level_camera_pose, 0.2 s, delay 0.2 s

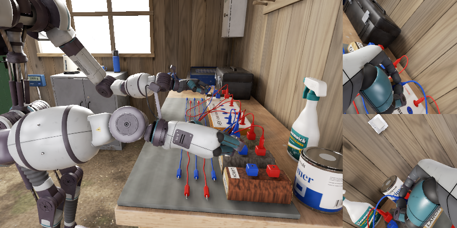R 150 230 461, 80 30 51, 54 0 -84, 0, tips 24 46 133, 27 71 136, 9 56 79. L 199 252 1068, 79 30 -53, -55 -1 -83, 0, tips 25 -46 133, 27 -71 135, 9 -56 79. Base. Camera 377, 0 33 94, 100 0 0
R537557365580530551554500416000t500500500i500500500m500500500 L550563517579530447445499417000t500500500i500500500m500500500 B500500500

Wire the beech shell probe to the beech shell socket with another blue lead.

R542557370581529551554500416000t501509496i502490494 L554562512580528447445500417000t501490495i502511494
